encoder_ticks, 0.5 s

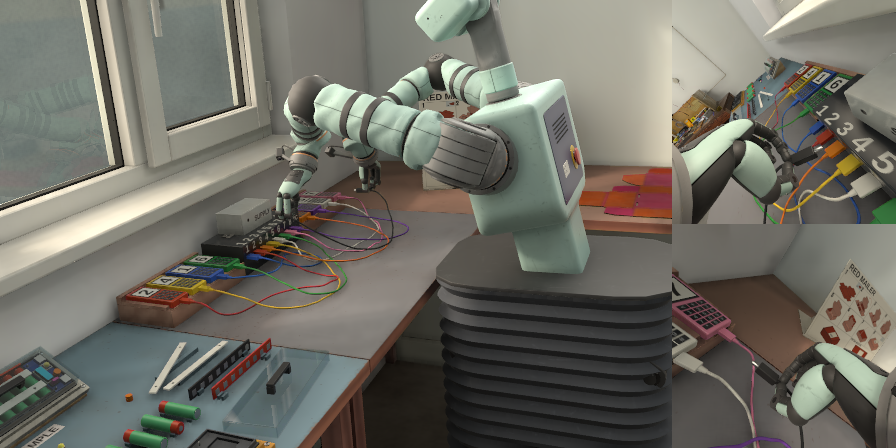R joints 107 67 -103 111 -143 121 -59, 509 -305 71, 11 -1 -99, -9 -100 0, 0, tips 15 33 90, 16 46 92, 5 37 59. L joints 123 23 -109 75 -118 122 -57, 550 56 105, 10 2 -99, 9 -100 -1, 0, tips 14 -30 91, 18 -42 92, 6 -37 60. Torso joints 157. Base. Camera -233 1386 573, 43 -85 -30, -90 -42 -8
3269,2814,873,3307,417,3425,1372,0,15,33,90,16,46,92,5,37,59,3449,2307,807,2898,704,3440,1398,0,14,-30,91,18,-42,92,6,-37,60,157,0,0,2048

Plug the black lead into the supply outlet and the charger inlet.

3262,2807,876,3291,414,3412,1371,0,15,37,88,16,42,89,5,37,59,3426,2290,801,2855,696,3416,1390,0,16,-35,89,17,-37,89,6,-37,60,157,0,0,2048
